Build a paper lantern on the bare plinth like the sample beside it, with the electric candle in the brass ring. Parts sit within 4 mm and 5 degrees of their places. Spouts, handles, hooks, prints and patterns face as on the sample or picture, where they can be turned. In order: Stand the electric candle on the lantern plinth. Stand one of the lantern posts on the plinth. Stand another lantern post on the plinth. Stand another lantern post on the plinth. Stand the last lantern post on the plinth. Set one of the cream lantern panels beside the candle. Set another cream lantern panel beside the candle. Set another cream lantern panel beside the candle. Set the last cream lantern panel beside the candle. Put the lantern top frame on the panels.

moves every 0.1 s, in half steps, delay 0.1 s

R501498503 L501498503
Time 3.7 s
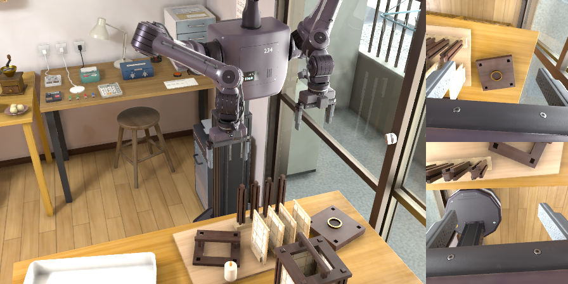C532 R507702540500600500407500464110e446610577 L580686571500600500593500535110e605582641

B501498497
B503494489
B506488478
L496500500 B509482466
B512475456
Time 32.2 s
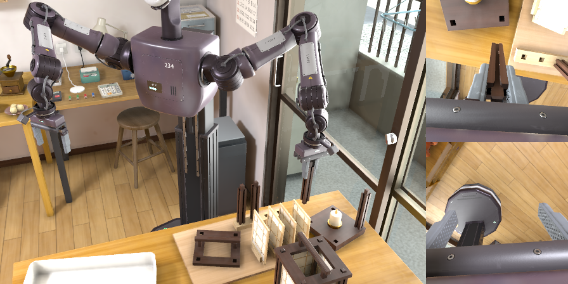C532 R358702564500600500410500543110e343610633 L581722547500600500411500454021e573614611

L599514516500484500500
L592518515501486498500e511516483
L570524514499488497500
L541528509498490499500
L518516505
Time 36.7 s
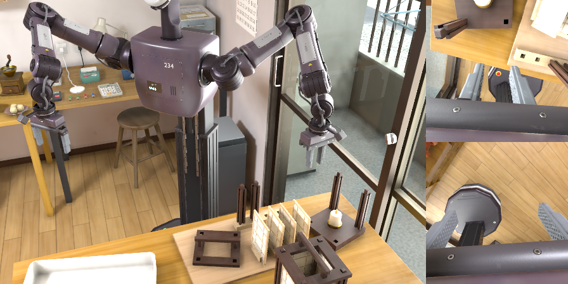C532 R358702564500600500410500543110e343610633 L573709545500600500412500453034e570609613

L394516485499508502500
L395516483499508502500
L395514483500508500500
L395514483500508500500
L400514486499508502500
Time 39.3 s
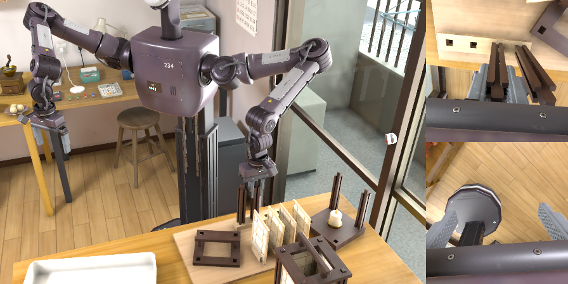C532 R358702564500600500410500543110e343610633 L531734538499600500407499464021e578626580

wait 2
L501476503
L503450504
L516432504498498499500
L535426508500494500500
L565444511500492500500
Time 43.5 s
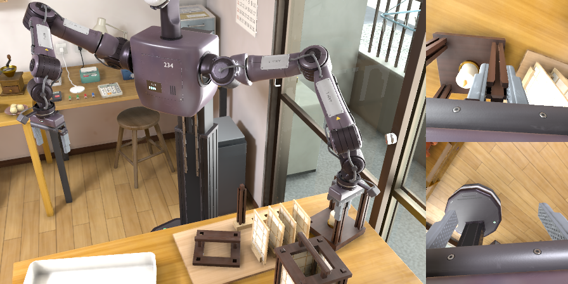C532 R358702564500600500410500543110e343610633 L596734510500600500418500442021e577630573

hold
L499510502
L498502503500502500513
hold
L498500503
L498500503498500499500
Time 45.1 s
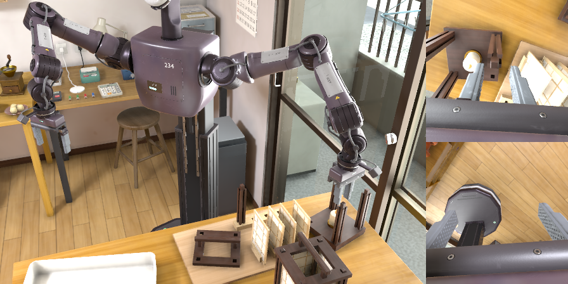C532 R358702564500600500410500543110e343610634 L592714511501600499417500445034e576619583

L408490529501504503500
L403504531499504502500
L402508532500504500500
L402508532500504500500
L402506532502504501500
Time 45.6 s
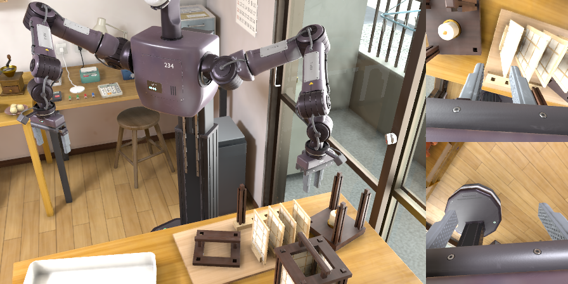C532 R358702564500600500410500543110e343610633 L566712519500600499414500448034e576618589

L403504531502506501500
L403506531e498498487
L402508532499504502500
L402506532499504502500
L403504531499506502500e497512460
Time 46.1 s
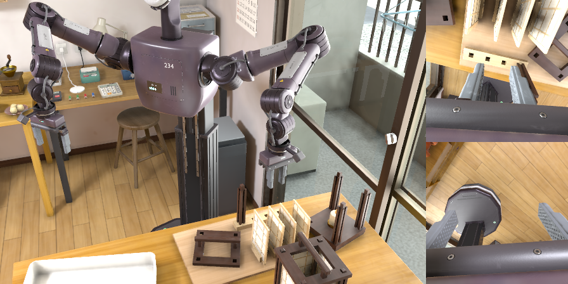C532 R358702564500600500410500543110e343610633 L539714527500600499412500452034e576619586

L407506531e494514449
L424506526502504501500e494516449
L446504518e493512459
L474502511e495506476
L493498505
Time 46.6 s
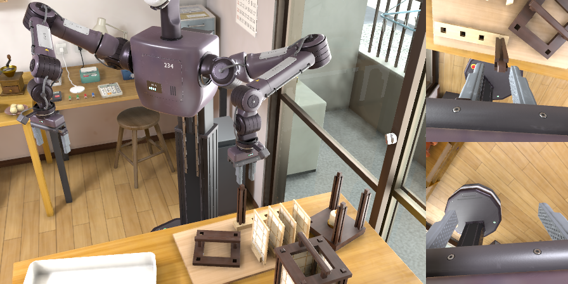C532 R358702564500600500410500543110e343610634 L519716534500600500411500455034e575621576

hold
hold
L500524500
L498552499
L500568500
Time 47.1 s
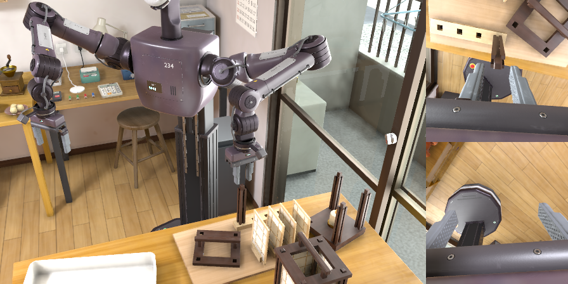C532 R358702564500600500410500543110e343610634 L519719534500600500411500455034e575624573

L502570501
L501558503
L500538504
L501516503
L501502503
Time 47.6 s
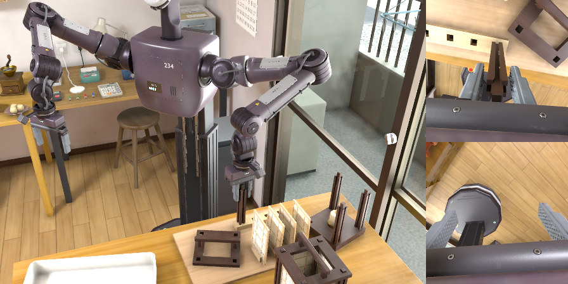C532 R358702564500600500410500543110e343610634 L519734533500600500411500455034e575631568

hold
L501498503498500499478
hold
hold
hold
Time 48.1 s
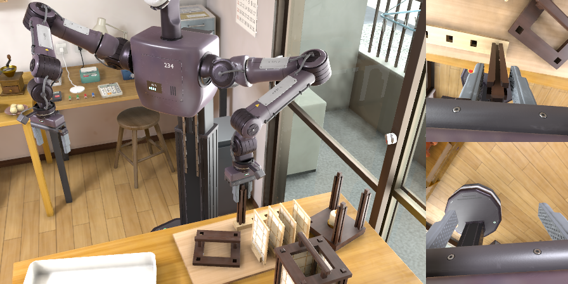C532 R358702564500600500410500543110e343610634 L519735533500600499411500455034e575630568

hold
hold
hold
hold
L499476502
L501452503
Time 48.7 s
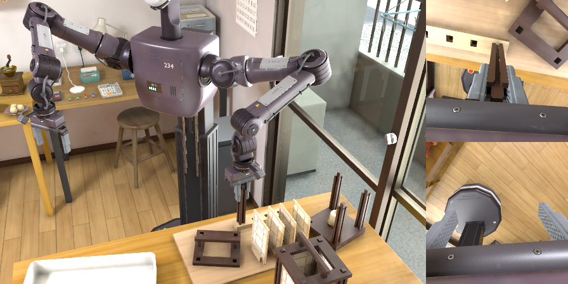C532 R358702564500600500410500543110e343610634 L519734533500600499411500455021e575629569

L510432506500498500500
L527424513500496500500
L555444524500494500500
L581474531500494500500
L594496532500494500500
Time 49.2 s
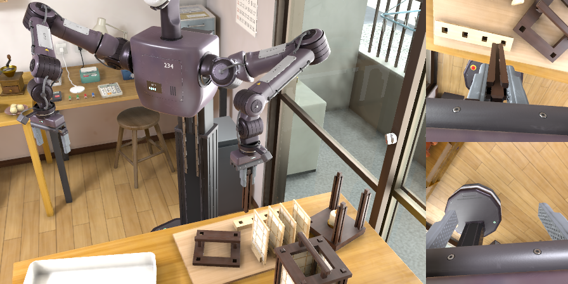C532 R358702564500600500410500543110e343610634 L528718537500600500412500452021e573612587

L599510528500494500500
L601514515500494500500
L601514503500494500500
L600514494500494500500
L598516484501494498500
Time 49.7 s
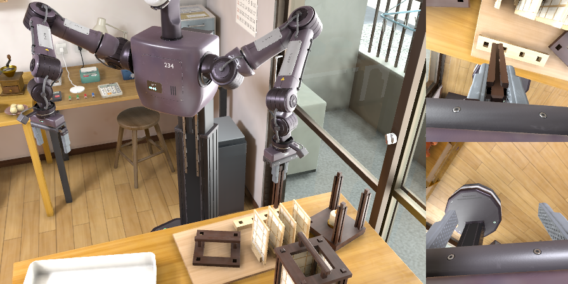C532 R358702564500600500410500543110e343610633 L555721540499600500415499447021e570605598

L597518478499496497500
L589520476498496499500
L568524481498494499500
L544526488
L520514497
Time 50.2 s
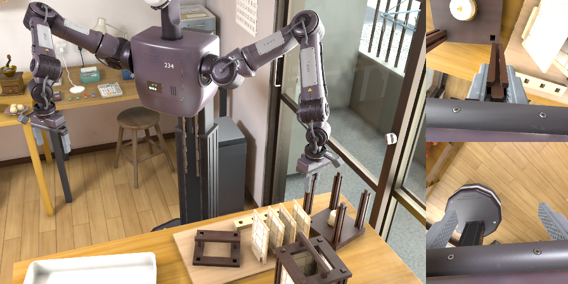C532 R358702564500600500410500543110e343610633 L578728534500600500418500443021e572609591

L503502502
hold
hold
L499498502
hold
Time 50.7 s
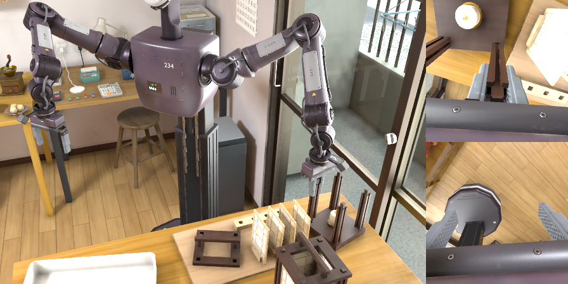C532 R358702564500600500410500543110e343610633 L580729534500600499418500443021e572610591

hold
L497498501
hold
hold
hold
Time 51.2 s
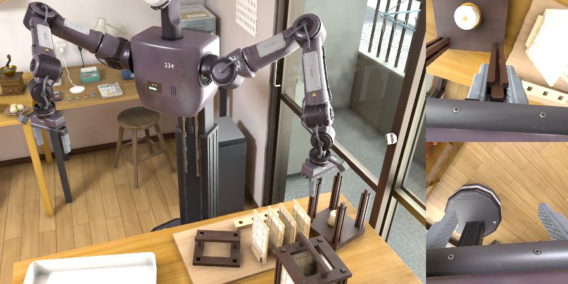C532 R358702564500600500410500543110e343610633 L580729533500600499418500443021e572610591

L500500504
L500504504
L499508506
L500508504
L499508502
L499508502
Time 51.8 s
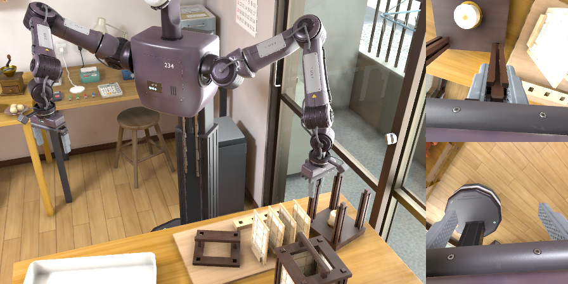C532 R358702564500600500410500543110e343610633 L580731534500600499418500443021e573611590

L498512503
L499514502
L499516502502500501500
L499518502
L500520504
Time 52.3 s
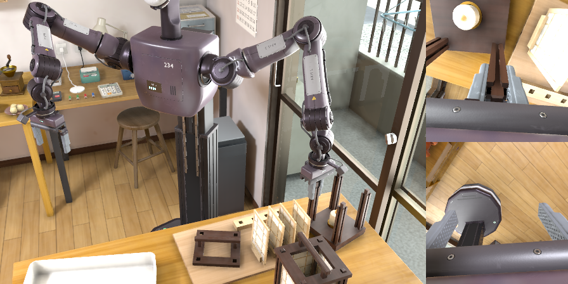C532 R358702564500600500410500543110e343610633 L580733534501600500418500443021e573612589

L500520504
L500520504
L498518503
hold
hold
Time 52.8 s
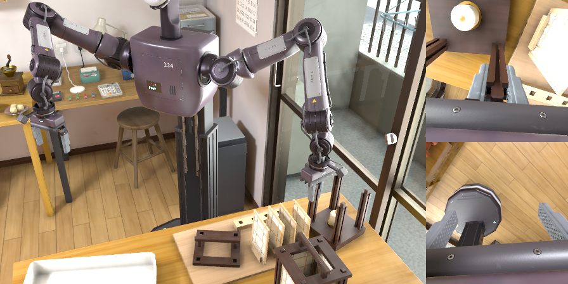C532 R358702564500600500410500543110e343610633 L580735534501600500418500443021e574613588

L498516503
L498510503
L498504503500500500513e504506505
L498502503
hold
hold
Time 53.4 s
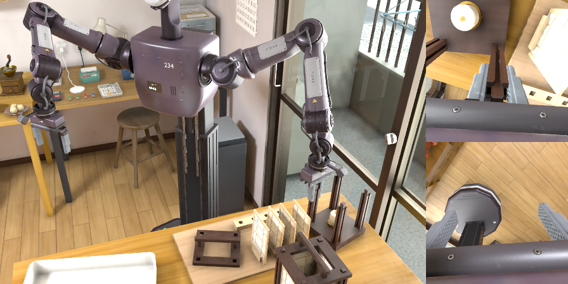C532 R358702564500600500410500543110e343610633 L580735534501600500418500443021e574613589

hold
hold
L501494503
L501476503
L499456502
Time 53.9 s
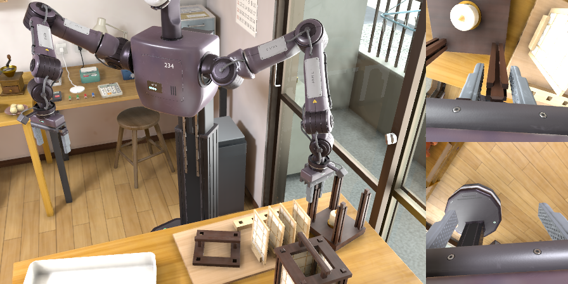C532 R358702563500600500410500543110e343610633 L580734534500600500418500443034e574612590

L498432503
L497414501498502499500
L491410488495510497500
L482424471490518494492
L468468450488522493500
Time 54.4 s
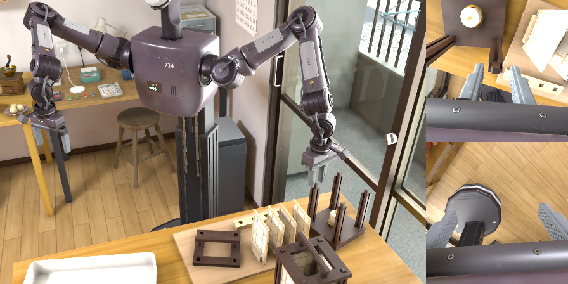C532 R358702564500600500410500543110e343610633 L578714531502600496415500447034e568603598

L457514433490522492500
L455544429492518493500
L462552437492514493500
L471548457491512495500
L483538477493508496500
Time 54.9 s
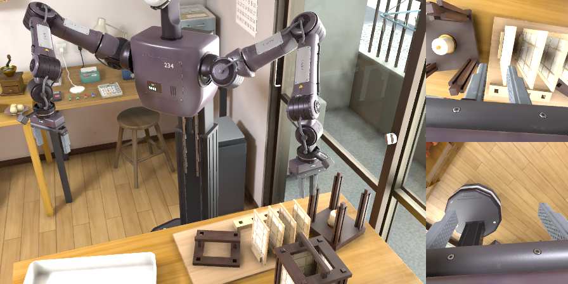C532 R358702563500600500410500543110e343610633 L568721514507599487407502463026e572610584

L492520493497504498500
L496504503498502499500
L498498503
hold
L499500502
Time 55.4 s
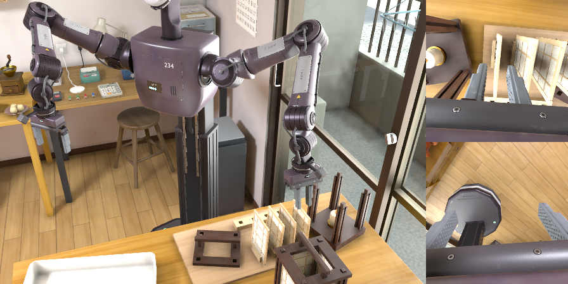C532 R358702564500600500410500543110e343610633 L566725512508599485406502465026e572612583

L499516502
L500532504
L500542504499500497500
L499546502
L499538502
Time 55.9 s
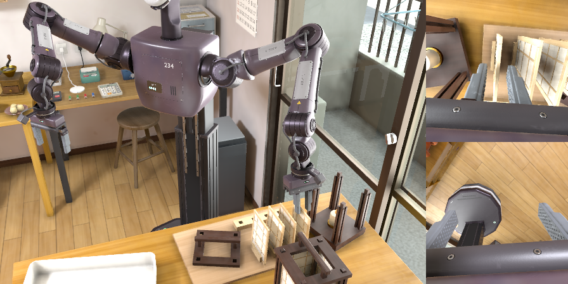C532 R358702564500600500410500543110e343610633 L566733512509598485406503465026e573617578

L500524504
L500510504
hold
L498498503
L498498503500500500474
